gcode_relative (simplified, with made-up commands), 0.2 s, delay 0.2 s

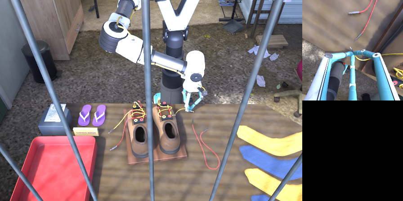R 432 -9 839, 0 0 -100, -7 -100 0, 1, tips 0 -5 199, 8 5 199, -5 3 199. Base. Camera 1298 -304 1835, -69 8 -72, 14 99 -2

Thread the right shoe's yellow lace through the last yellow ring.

G91 G1 X3.2 Y-1.5 Z16.1 A0.0 B0.0 C0.0 S0.0
